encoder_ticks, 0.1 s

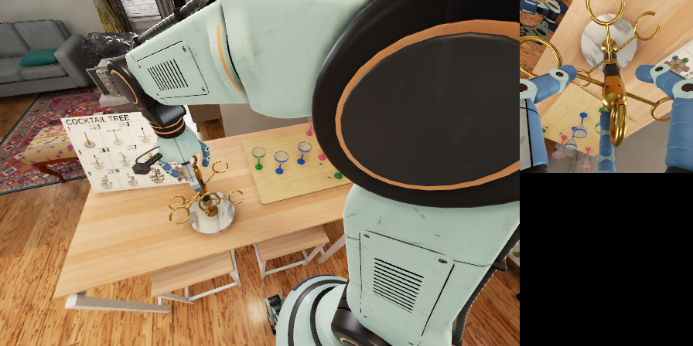R joints -37 12 94 -4 69 28, 381 280 1161, 1 0 -100, 98 19 1, 76, tips 0 -46 147, 39 23 147, -40 23 147. Torso joints 304. Base. Head -16 52. Camera 43 189 1550, 59 -17 -79, -27 -96 0
1622,2188,3115,2000,2831,2366,76,0,-46,147,39,23,147,-40,23,147,304,0,0,2048,1867,2640

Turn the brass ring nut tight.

1623,2189,3119,2005,2826,2380,76,0,-46,147,40,23,146,-40,23,147,304,0,0,2048,1867,2640
